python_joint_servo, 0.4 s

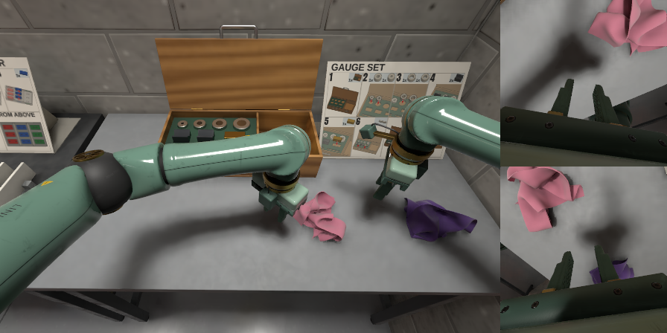R joints 66 57 -72 102 106 -104 13, 453 -314 132, 0 0 -100, 89 -46 0, 35. L joints 69 2 -85 84 101 -112 74, 405 -59 106, 0 0 -100, -69 -72 0, 32. Torso joints 390. Base. Head 0 50. Camera 126 0 603, 64 0 -77, 0 -100 0
right.servo_j([1.144, 0.999, -1.251, 1.779, 1.857, -1.822, 0.220])
right.gripper.move(0.035)
left.servo_j([1.210, 0.027, -1.476, 1.465, 1.763, -1.955, 1.287])
left.gripper.move(0.032)
torso.move(0.390)
base.move(0.000, 0.000, 0.000)
head.move(-0.002, 0.872)

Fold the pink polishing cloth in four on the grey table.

right.servo_j([1.119, 1.073, -1.227, 1.809, 1.865, -1.804, 0.076])
left.servo_j([1.192, -0.123, -1.515, 1.330, 1.712, -1.903, 1.502])
left.gripper.move(0.028)
